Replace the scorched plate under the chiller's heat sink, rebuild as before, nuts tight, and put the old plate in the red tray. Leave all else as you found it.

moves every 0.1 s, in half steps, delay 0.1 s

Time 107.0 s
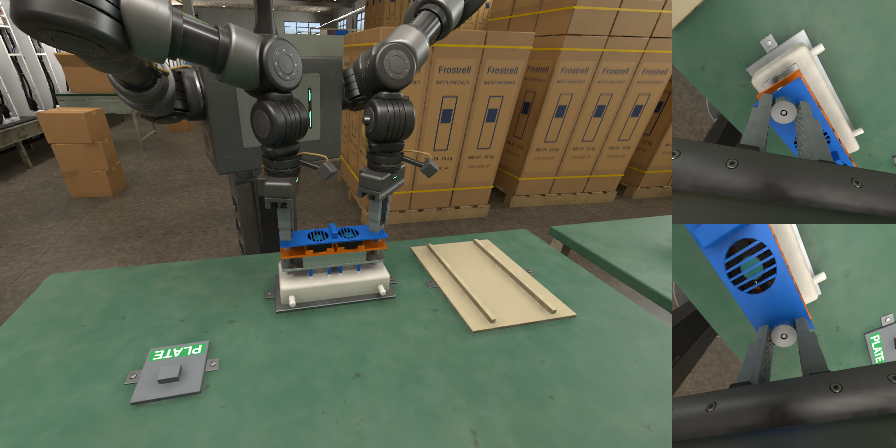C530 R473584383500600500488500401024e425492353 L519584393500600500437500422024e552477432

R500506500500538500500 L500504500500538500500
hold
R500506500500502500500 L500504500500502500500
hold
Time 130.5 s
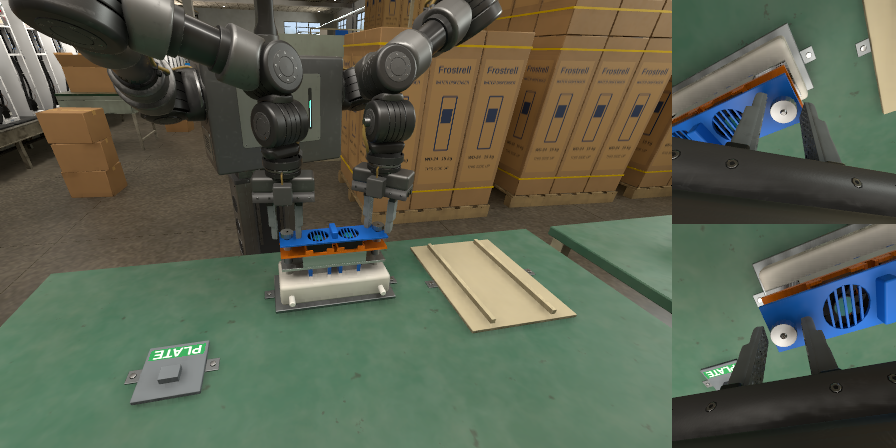C530 R473585383500600500598500520035e425490354 L520585393500600500593500464035e558484431

R500498500500376500500 L500500500500376500500
R500498500500376500500 L499500502500376500500
R500500500501376498500e498492504 L500500500500376500500e508514497
R500500500501376498500 L500500500500376500500
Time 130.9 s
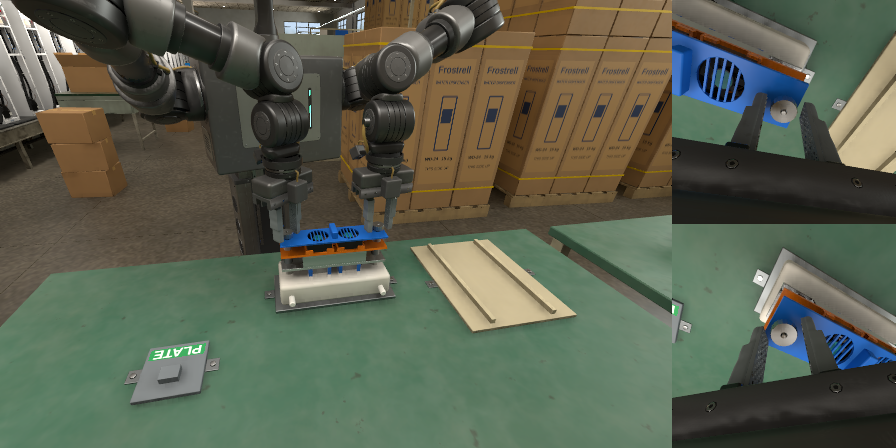C530 R473584383499600500551500586035e425488355 L519585393500600500589500546035e560488431

R500500500500376500500 L500500500500376500500
R500500500500376500500 L499500502500378500500
R500500500500376500500e502492505 L500500500500378500500e505514498
R500500500500378500500 L500500500500376500500
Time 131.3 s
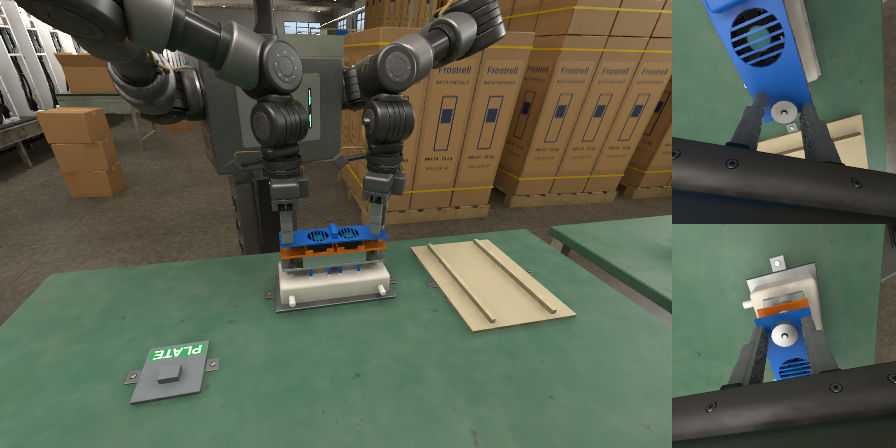C530 R473585383500600500469500595035e426487355 L519585393500600500526500597035e562491430

R499500502500378500500 L500500500500376500500
R499500502500380500500e500492504 L499500502500380500500
R500498500500392500500 L500500500500392500500e498500499
R500498500500412500465 L500500500500412500465e491486501
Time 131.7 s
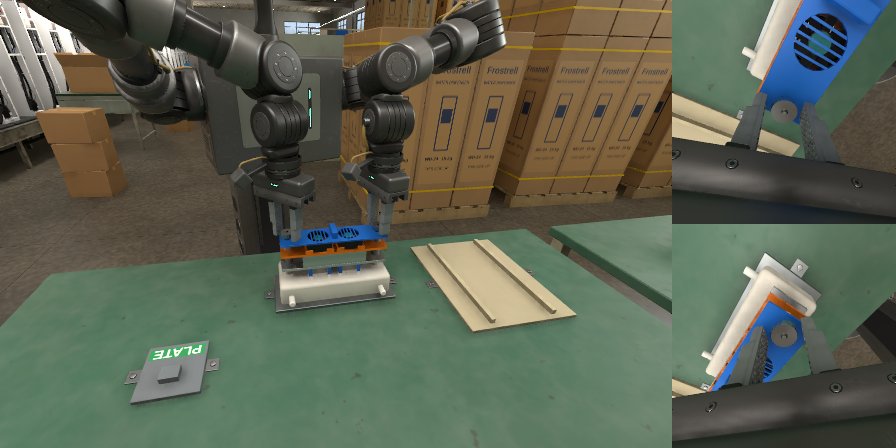C530 R473585383500600500409500542035e426486356 L519585393500600500446500584035e563494430

R500500500500448500500 L500498500500448500500
R498500499500478500500 L499498502500478500500
R500500500
L500500500
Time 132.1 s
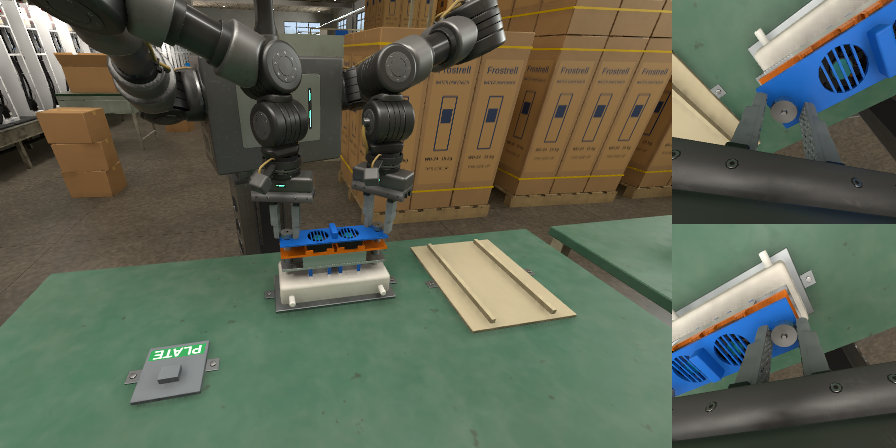C530 R473585383500600500400500502025e426485357 L519584393501600500417500555035e563493430

hold
hold
hold
hold
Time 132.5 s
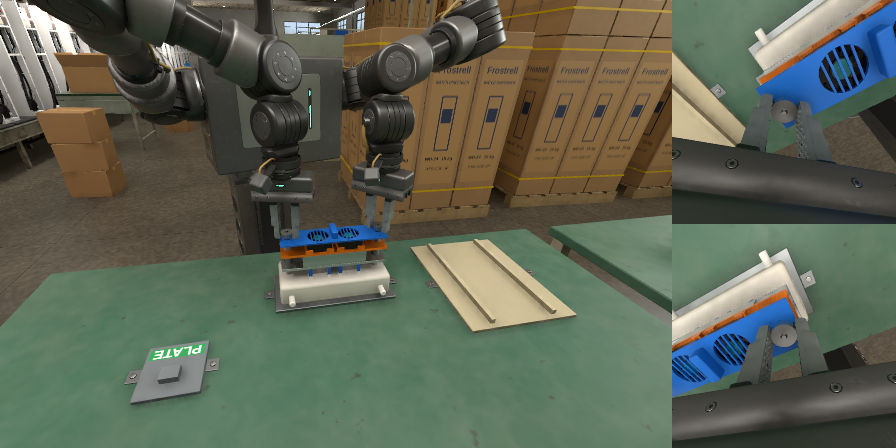C530 R473585383500600500400500502024e426485357 L519584393501600500417500555024e563493430

hold
R500500500500504500500 L500500500500506500500
R500500500500530500500 L500500500500530500500
R500500500500562500500 L500500500500562500500e495488502
R500500500500592500500 L500500500500592500500
R500500500500610500500 L500500500500610500500
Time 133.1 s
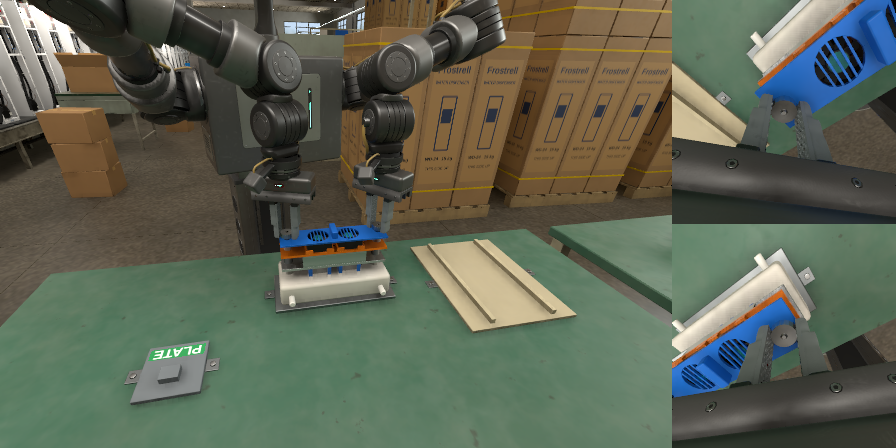C530 R473585383500600500402500521024e426485357 L519585393501600500429500570024e562492430

R500500500500622500500e499504497 L500500500500620500500e490482502
R500500500500624500500 L500500500500624500500
R502500501500624500500 L500500500500624500500
R502500501500624500500 L500500500500624500500e488480503
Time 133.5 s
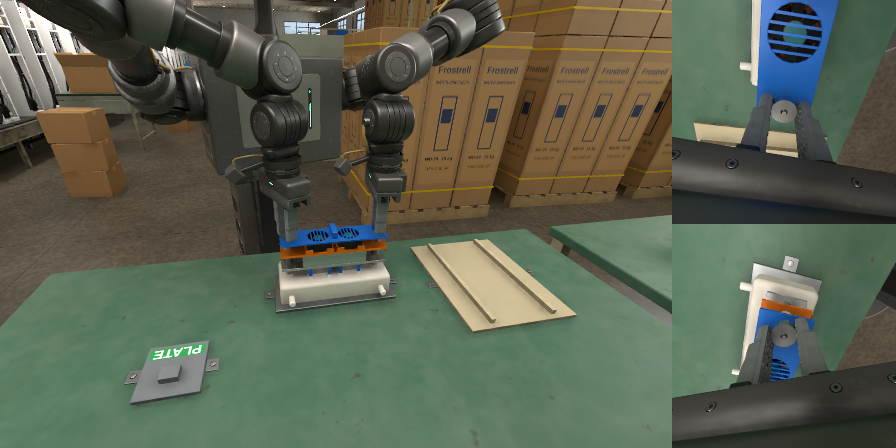C530 R473585383500600500445500584024e425486356 L520585393500600500499500600024e561488431

R503500499500624500500 L500500500500624500500
R503500499500622500500e499502497 L500500500500624500500
R501500498500624500500 L500500500500624500500
R501500498500624500500 L500500500500624500500
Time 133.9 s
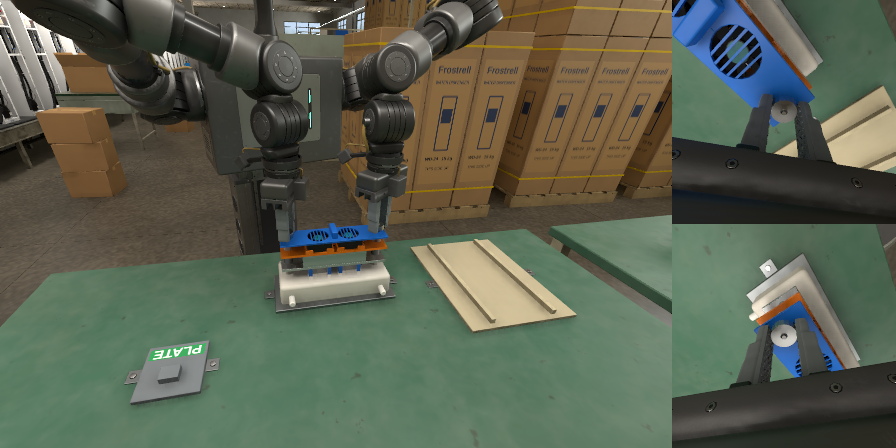C530 R473585383500600500525500597024e425488355 L519585393500600499573500568024e559485431

R501500498500624500500 L500500500501624498500e484480502
R501500498500624500500 L500500500501624498500
R501500498498624499500e500502500 L500500500500624500500
R501500498498626499500 L500500500500624500500
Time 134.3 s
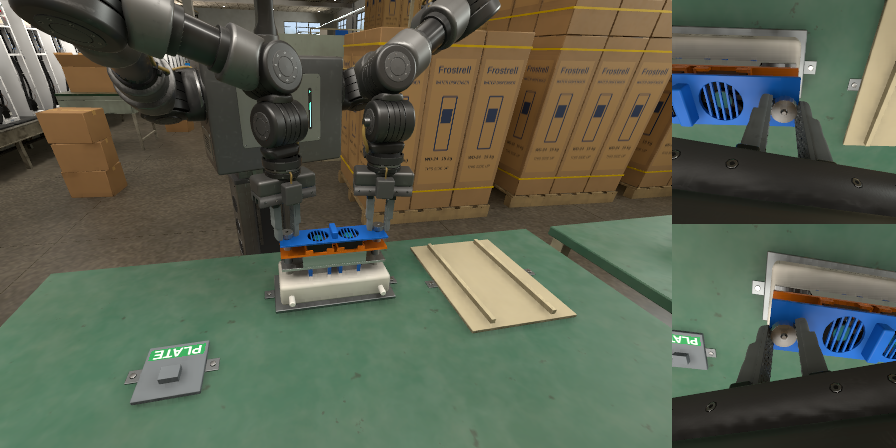C530 R473585383500600500589500546024e425490354 L519585393500600500600500491024e556482432

R501500498500624500500 L500500500500624500500e480478502
R501500498500624500500 L500500500500624500500
R501500498500624500500e501504498 L500500500500624500500
R501500498500624500500 L500500500500624500500e497496501
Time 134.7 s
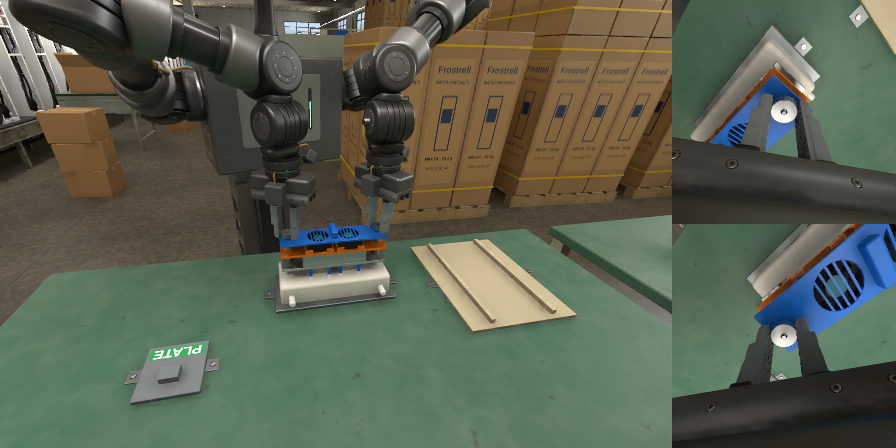C530 R473585383500600500594500465024e425491354 L519585393500600500560500420024e553478432

R501500498500626500500 L500500500500626500500
R501500498500624500500 L500500500500624500500
R501500498500628500500e501504498 L500500500500628500500e503502499
R501500498500626500500 L500500500500624500500
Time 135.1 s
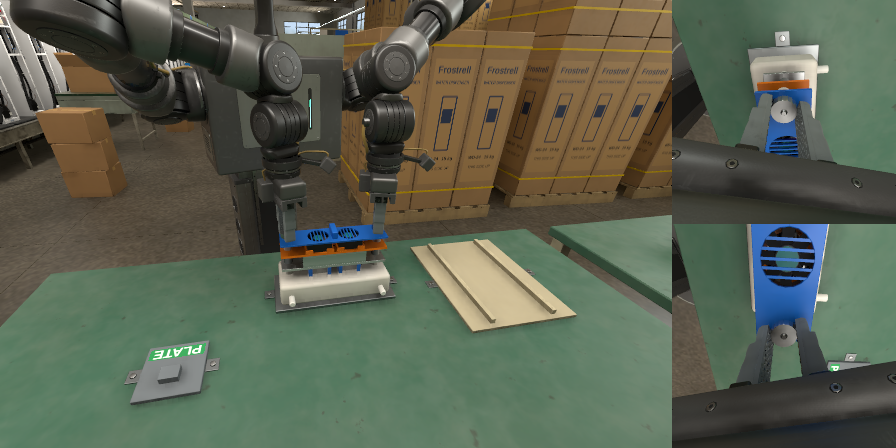C530 R473585383500600500538500407025e425492353 L519585393500600500482500402025e551477432

R500500500500612500500 L502500501500610500500
R501500498500590500500 L503500499500590500500
R498500499500556500500 L500500500500556500500
R500500500500524500500 L499500502500524500500
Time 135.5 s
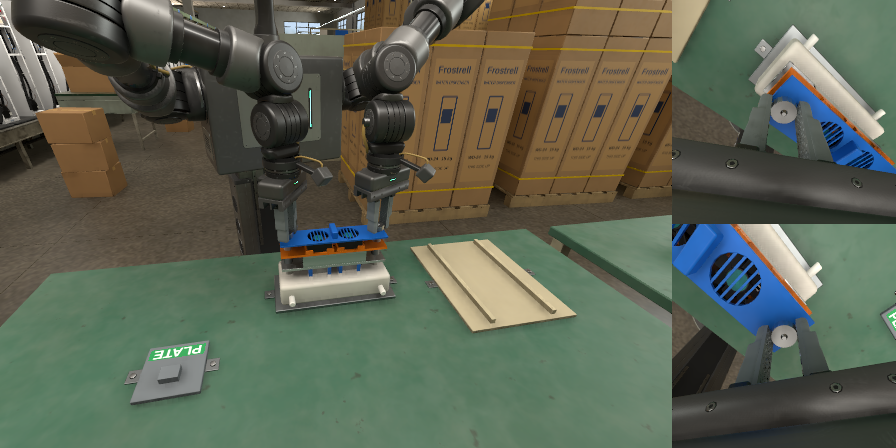C530 R473585383500600500466500406025e425493353 L520585393500600500421500439024e551476432

hold
hold
R500500500500500500520 L499500502500502500520
hold
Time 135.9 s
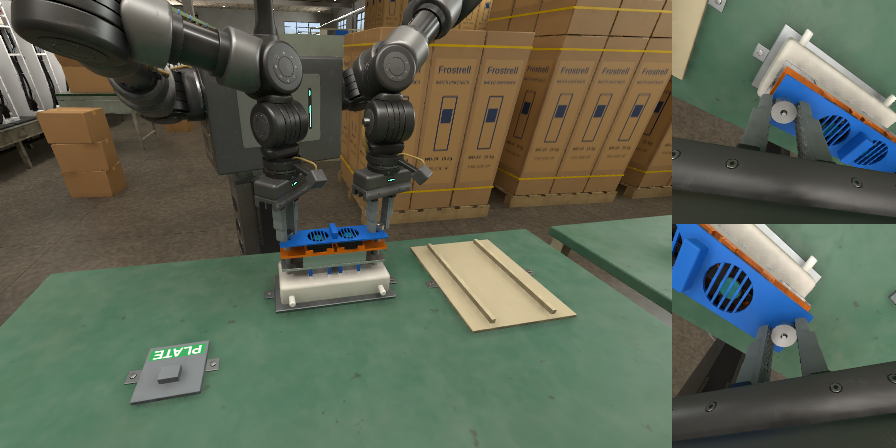C530 R473585383500600500456500410024e425493352 L520585393500600500415500447024e551476432

hold
hold
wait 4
R500496500 L500496500
R500482500500496500500 L500482500500496500500
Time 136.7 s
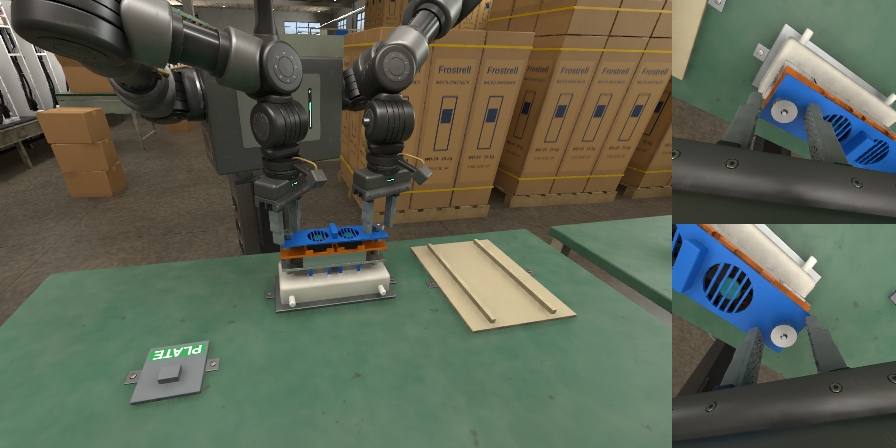C530 R473585383500600500456500410044e425493352 L519585393500600500415500448044e551476432

R497464501500490500535 L502464501500492500536
R488438503500484500500e474450515 L510438507500484500500
R472420505500478500500e458436521 L524420515500478500500
R451414508500474500500 L542414529500474500500
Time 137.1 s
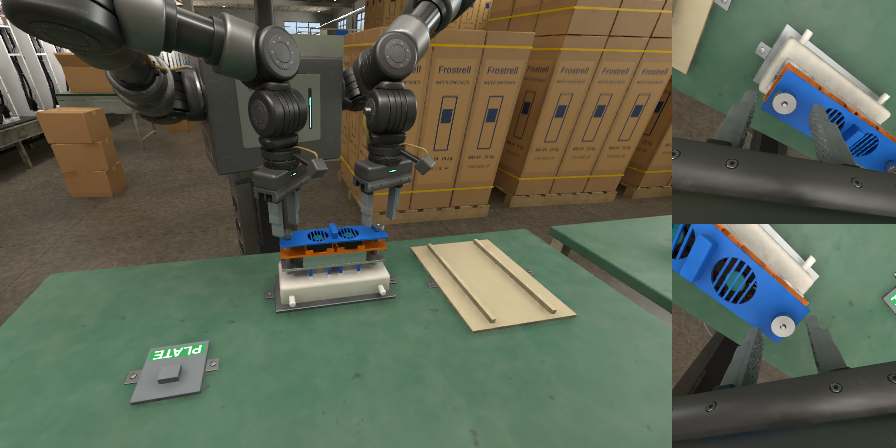C530 R472579383500600500461500408050e422489354 L520578393500600500418500443061e551472435

R433424511500474500500e420436520 L555424539500474500500
R438444508499480502500e429440524 L551444533500480500500
R454464506499486502500e448456521 L538464523502486501500
R477484503e474480511 L519484510
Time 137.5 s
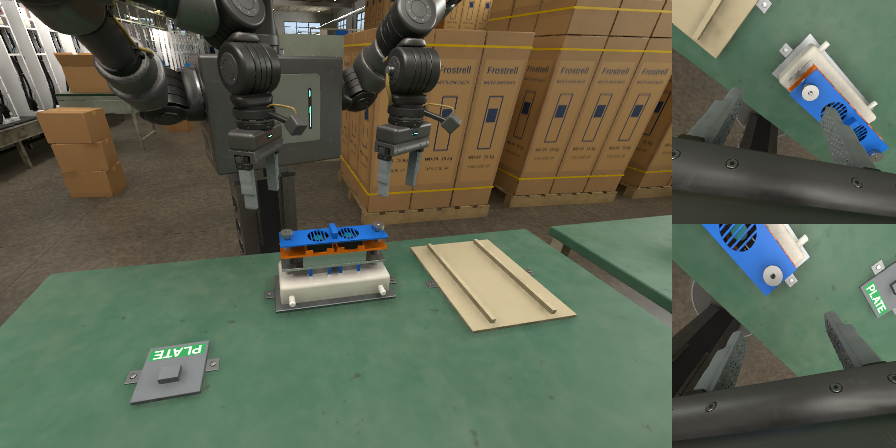C530 R461563384500600500477500403079e408475358 L529563399500600499428499430080e557464449

L510494502
L503500499501500498500
hold
hold
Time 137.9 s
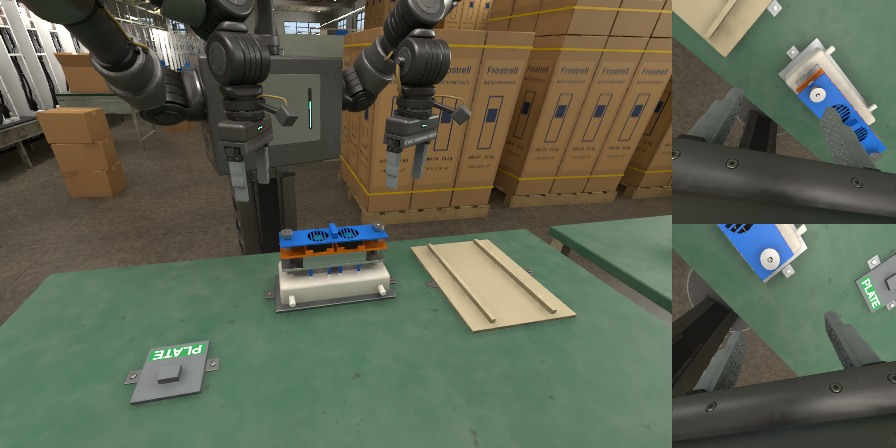C530 R458561385500600500480500402079e405473359 L532561400500600500430500428080e559463452

hold
hold
hold
hold
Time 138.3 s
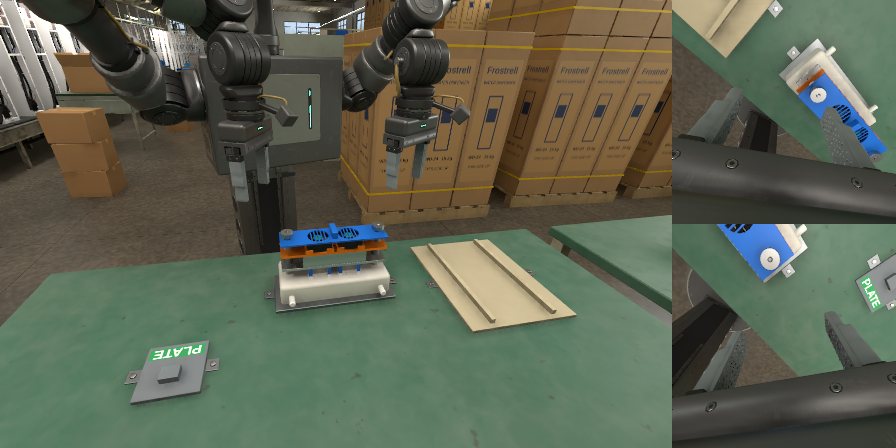C530 R458561385500600500479500402079e405473359 L532561401500600500430500428080e558462451

hold
hold
hold
hold
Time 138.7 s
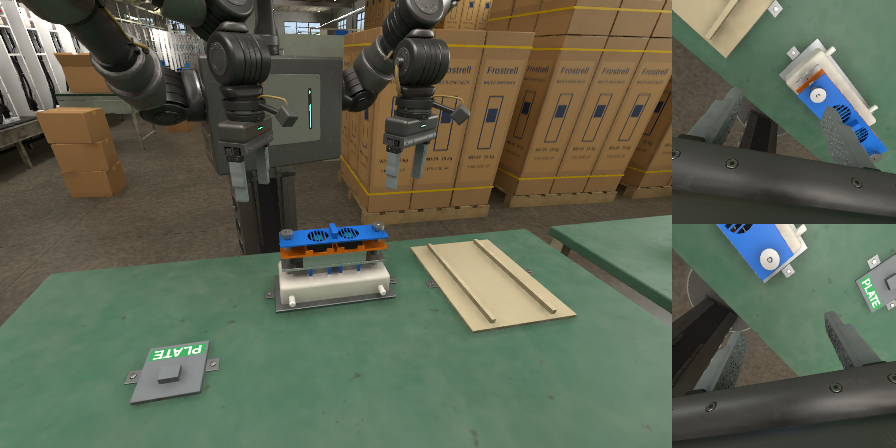C530 R458561385500600500479500402079e405473359 L532561400500600500430500428080e558462451

hold
hold
hold
hold
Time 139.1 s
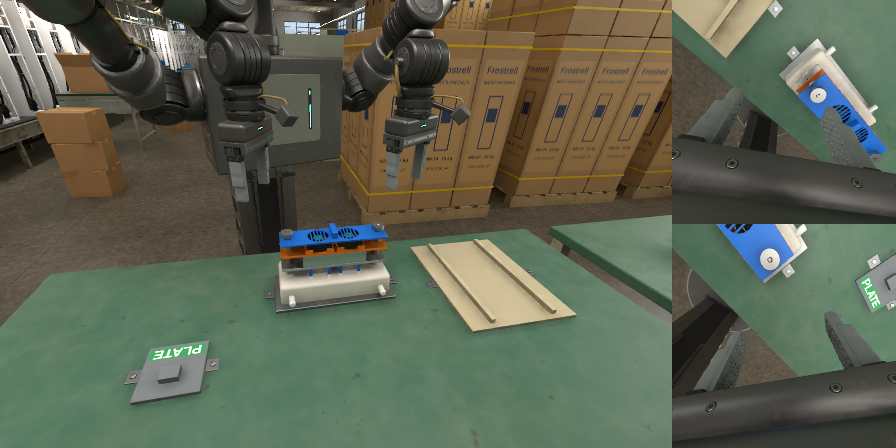C530 R458561385500600500479500402079e405473359 L532561401500600500430500428080e558462451

done
